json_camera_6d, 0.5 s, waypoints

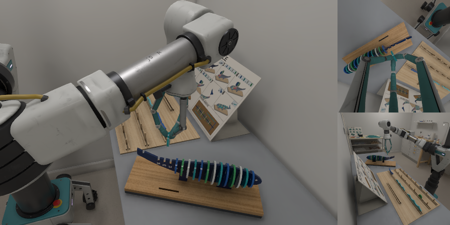R 5 59 585, -12 79 60, -37 -60 71, 1, tips 0 -6 198, 8 5 200, -5 1 198. Base. Camera 1429, 5 -81 -59
{"arm": {"position": [0.005, 0.059, 0.585], "rotation": [-0.921, 0.139, -0.363, -0.371, -0.596, 0.712], "gripper": 0.001, "thumb": [0.000, -0.006, 0.198], "index": [0.008, 0.005, 0.200], "middle": [-0.005, 0.001, 0.198]}, "base": [0.000, 0.000, 0.000]}

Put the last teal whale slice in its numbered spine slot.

{"arm": {"position": [0.013, 0.089, 0.578], "rotation": [-0.923, 0.135, -0.360, -0.367, -0.591, 0.718], "gripper": 0.007, "thumb": [0.000, 0.005, 0.195], "index": [-0.010, -0.007, 0.191], "middle": [0.011, -0.006, 0.191]}, "base": [0.000, 0.000, 0.000]}
